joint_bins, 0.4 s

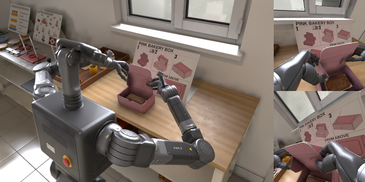R joints 63 34 -53 107 55 -39 84, 559 27 137, -3 92 -40, 100 3 0, 1, tips 15 36 123, 21 52 125, 4 52 124, -13 54 120, -28 51 109. L joints 86 63 -68 114 76 -51 67, 541 166 142, 1 -61 -79, -100 -2 0, 39, tips 16 -19 125, 21 -73 125, 4 -73 125, -12 -74 121, -27 -76 110. Torso joints 173. Base. Camera -248 -557 826, 61 52 -60, 61 -79 -6

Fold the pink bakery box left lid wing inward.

128 128 128 128 128 128 128 1 128 128 128 128 128 128 128 128 128 128 128 128 128 128 128 113 136 132 129 134 157 126 76 125 123 128 128 132 128 128 132 128 128 132 128 128 131 128 128 128 128 128
